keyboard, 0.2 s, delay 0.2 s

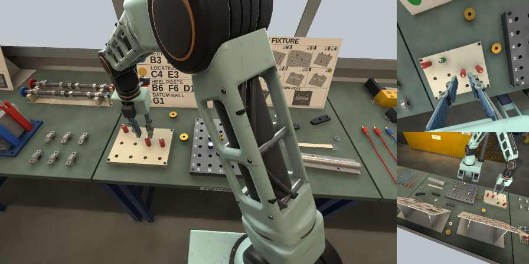R -196 526 428, 0 100 1, 100 0 -7, 32. Base. Camera 625, 0 77 63, 100 0 0

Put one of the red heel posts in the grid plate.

> f4
